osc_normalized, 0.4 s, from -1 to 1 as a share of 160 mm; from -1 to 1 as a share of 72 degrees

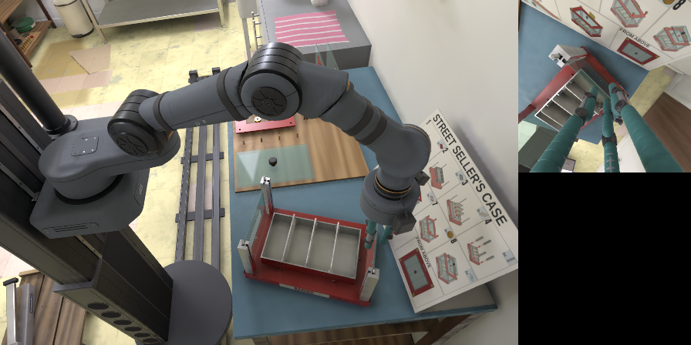R 664 -129 160, 0 -1 -100, 94 -35 1, 27. Base. Camera 444 -478 875, -3 63 -77, 99 -8 -10

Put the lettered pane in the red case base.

[0.000, 0.000, 0.043, 0.000, 0.000, 0.000, 0.56, 0.000, 0.000, 0.000]
